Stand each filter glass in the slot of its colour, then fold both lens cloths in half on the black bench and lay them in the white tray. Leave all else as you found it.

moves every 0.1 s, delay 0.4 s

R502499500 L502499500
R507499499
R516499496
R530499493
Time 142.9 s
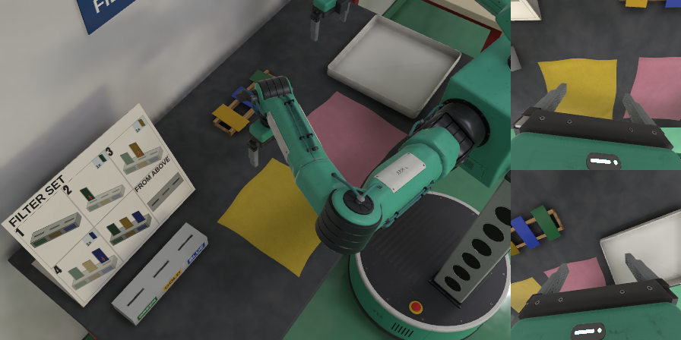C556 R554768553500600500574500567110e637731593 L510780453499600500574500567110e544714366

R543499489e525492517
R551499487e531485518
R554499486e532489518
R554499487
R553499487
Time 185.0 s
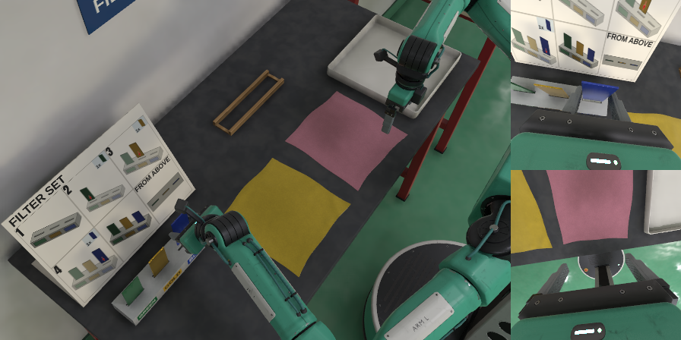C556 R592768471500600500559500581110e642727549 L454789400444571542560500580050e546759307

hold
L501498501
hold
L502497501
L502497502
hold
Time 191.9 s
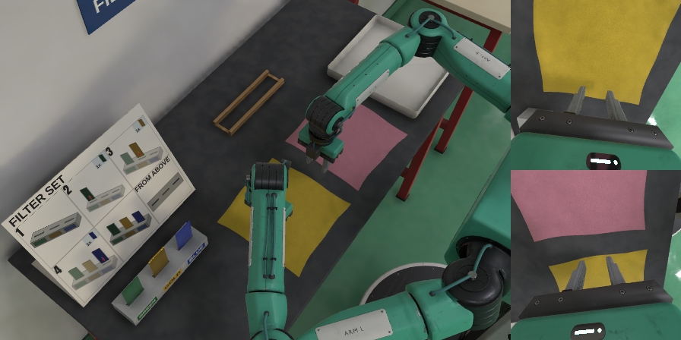C556 R540802453500600501579500439039e610739515 L505803408500600501580500440040e508765317

hold
hold
hold
hold
hold
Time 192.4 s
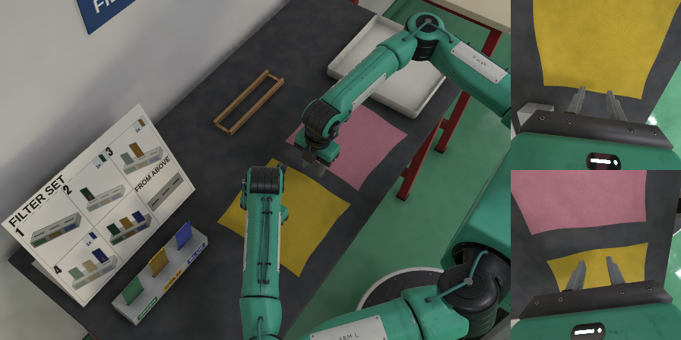C556 R539802452500600500579500439039e609739513 L505802407500600500580500439040e507765316

hold
hold
R500506500 L500506499
R498514500 L499514499
R497523500 L498523500
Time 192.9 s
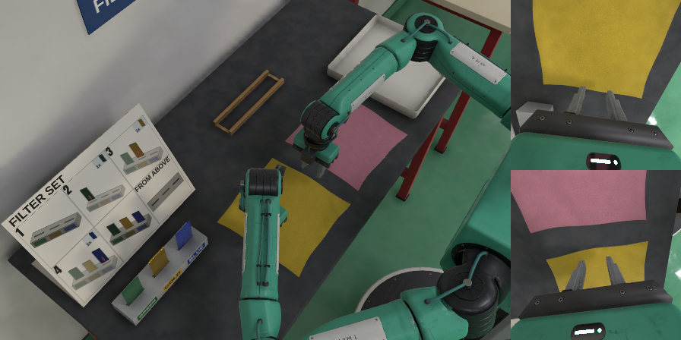C556 R539802452500600500579500439039e609739513 L504802407500600500580500440040e507765315

R497529499 L497529500
R498526499 L499525499
R500517500 L501517499
R502509501 L502510500
R502505501 L502506500
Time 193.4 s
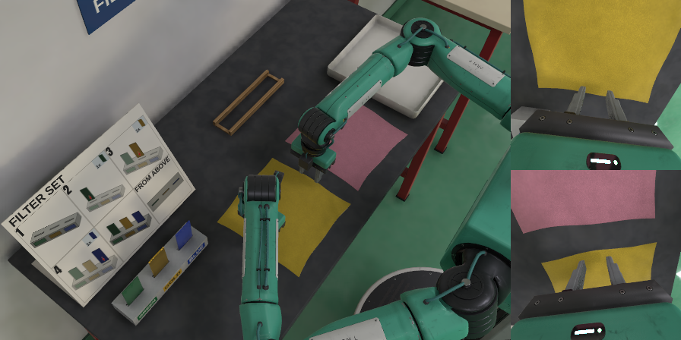C556 R537812451500600500579500439039e607745512 L503812406500600500580500440040e508769314

hold
hold
R503504500500500500490 L503504500500500500490
R504503499500500500490 L504503499500500500490
R505503498500500500490 L505503498500500500490
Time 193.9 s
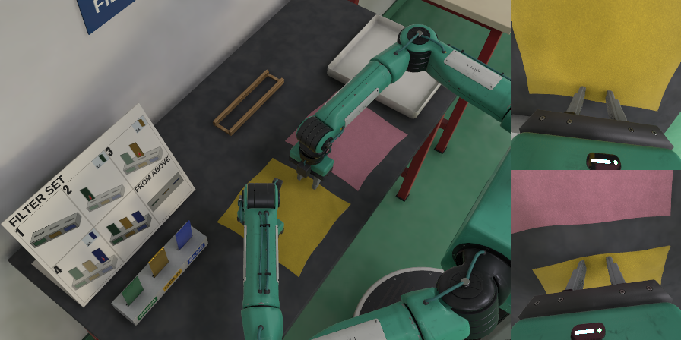C556 R537816451500600500579500439039e607747512 L503816406500600500580501440040e509771314

R505503498500500500490 L505503497500500499490
R505503498500500500490 L505503497500500499490
R505503498500500499490 L504503498500500500490
R504502498500500499491 L504502498500500500491
R503502499500500500494 L503502498500500500494
